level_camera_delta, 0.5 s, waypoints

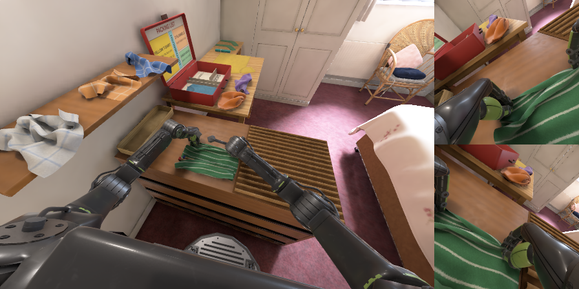R 65 604 450, -11 99 5, 31 -1 95, 0, tips 16 46 122, 22 58 126, 4 56 124, -12 53 122, -27 55 109. L -111 603 515, 12 99 -3, -31 0 -95, 0, tips 15 -42 125, 21 -52 126, 4 -50 126, -13 -47 122, -28 -49 109. Base. Head 12 50. Camera 1310, 0 77 64, 100 0 0

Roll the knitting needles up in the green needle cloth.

R499495499500500500501t502520490i498484494m500495498r500499500l500499500 L500497498500500500500t504467486i497519491m501510496r500500500l500500500 B500500500 E499500
